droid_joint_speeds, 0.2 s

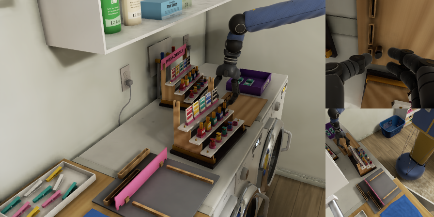R joints 99 47 -115 74 -64 20 -65, 907 -443 69, 5 22 -97, -99 -8 -7, 28, tips 0 -26 177, 15 24 178, -15 24 178. Torso joints 736. Camera 431 815 720, 48 -75 -46, -85 -53 -4

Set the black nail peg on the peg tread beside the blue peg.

[-0.03, -0.01, 0.01, -0.07, 0.02, 0.03, 0.01, 0.82, 0.000, 0.000, 0.000, 0.000, 0.000, 0.000, 0.000, 0.000, 0.000, -0.001]
